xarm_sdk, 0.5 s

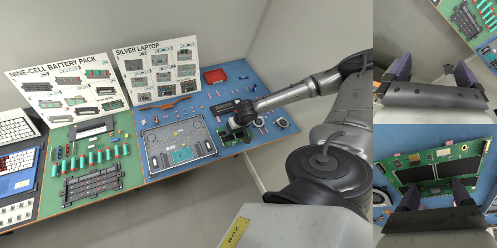R 235 -456 27, 0 0 -100, 52 86 0, 70. L 511 403 417, 0 0 -100, 0 -100 0, 94. Base. Head -48 62. Camera 203 -48 694, 31 -35 -88, -74 -67 0
right.set_servo_cartesian([235.5, -456.2, 27.0, -179.9, 0.2, 148.9])
right.set_gripper_position(634)
left.set_servo_cartesian([511.1, 403.0, 416.8, 180.0, 0.0, 0.0])
left.set_gripper_position(850)
base.move(0.0, 0.0, 0.0)
head.move(-48.0, 61.9)

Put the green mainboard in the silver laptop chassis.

right.set_servo_cartesian([235.3, -456.1, 23.7, -180.0, 0.1, 148.9])
right.set_gripper_position(507)
left.set_servo_cartesian([511.1, 403.0, 416.7, 179.9, 0.0, 0.0])
head.move(-47.9, 61.9)
